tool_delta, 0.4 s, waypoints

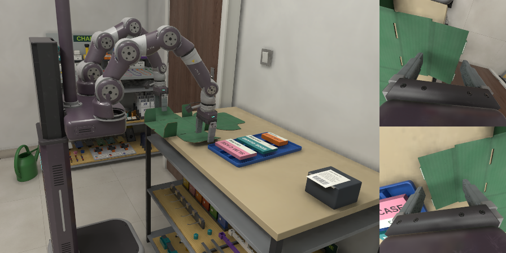R 89 508 1310, -4 100 8, -51 -8 86, 90. L -146 508 1712, 5 100 -8, -50 9 86, 90. Base. Camera 544, 1 34 94, 100 -4 0

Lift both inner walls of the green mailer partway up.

R500519512496499500493 L501484513503500500493 B500500500
